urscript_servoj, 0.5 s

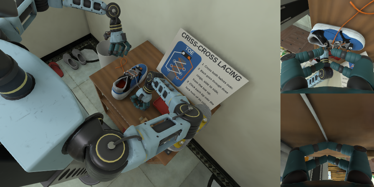R joints 71 30 -109 82 -77 77 -38, 354 -130 5, -50 3 -86, -6 -100 0, 0, tips 19 -5 109, 19 6 109, -19 5 109, -19 -6 109. L joints 89 38 -105 85 -51 69 41, 459 80 177, -31 -51 -80, 93 2 -37, 14, tips 19 15 109, 19 -15 109, -19 -15 109, -19 15 109. Torso joints 717. Base. Camera 87 -280 820, 38 21 -90, 63 -77 9
servoj([1.2334, 0.5152, -1.8968, 1.4292, -1.3520, 1.3386, -0.6551]) # right
rq_move(255) # right
set_thumb([0.019, -0.005, 0.109]) # right
set_index([0.019, 0.006, 0.109]) # right
set_middle([-0.019, 0.005, 0.109]) # right
set_ring([-0.019, -0.006, 0.109]) # right
servoj([1.5532, 0.6716, -1.8243, 1.4795, -0.8926, 1.2008, 0.7160]) # left
rq_move(223) # left
set_thumb([0.019, 0.015, 0.109]) # left
set_index([0.019, -0.015, 0.109]) # left
set_middle([-0.019, -0.015, 0.109]) # left
set_ring([-0.019, 0.015, 0.109]) # left
set_torso([0.717])
set_base([0.000, 0.000, 0.0000])

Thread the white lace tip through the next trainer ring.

servoj([1.2932, 0.5445, -1.8313, 1.4098, -1.2271, 1.4121, -0.4505]) # right
set_thumb([0.019, 0.000, 0.106]) # right
set_index([0.019, 0.000, 0.105]) # right
set_middle([-0.019, -0.002, 0.104]) # right
set_ring([-0.019, 0.001, 0.104]) # right
set_base([0.000, 0.000, 0.0003])
